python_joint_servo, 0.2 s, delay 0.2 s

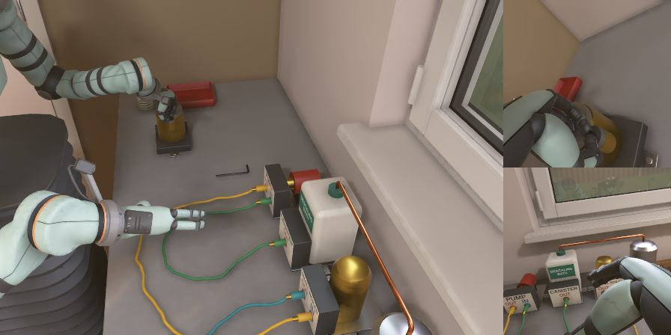R joints -13 39 1 138 50 -59 87, 382 -241 245, 36 70 -61, 89 -45 2, 81, tips 13 -10 103, 18 89 104, 3 90 105. L joints 10 24 -24 117 39 -138 133, 388 268 111, 0 0 -100, -55 -84 0, 0, tips 15 -31 90, 16 -48 92, 5 -36 56. Torso joints 310. Base. Camera 404 -759 751, 16 76 -63, 98 -21 1
right.servo_j([-0.234, 0.676, 0.016, 2.404, 0.871, -1.030, 1.525])
right.gripper.move(0.081)
right.move_thumb(0.013, -0.010, 0.103)
right.move_index(0.018, 0.089, 0.104)
right.move_middle(0.003, 0.090, 0.105)
left.servo_j([0.174, 0.417, -0.424, 2.039, 0.687, -2.413, 2.314])
left.gripper.move(0.000)
left.move_thumb(0.015, -0.031, 0.090)
left.move_index(0.016, -0.048, 0.092)
left.move_middle(0.005, -0.036, 0.056)
torso.move(0.310)
base.move(0.000, 0.000, 0.000)

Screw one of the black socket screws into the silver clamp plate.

right.servo_j([-0.235, 0.677, 0.017, 2.402, 0.873, -1.028, 1.524])
left.servo_j([0.243, 1.022, -0.689, 2.155, 0.697, -1.415, 1.525])
left.move_thumb(0.017, -0.046, 0.081)
left.move_index(0.019, -0.033, 0.082)
left.move_middle(0.005, -0.037, 0.053)
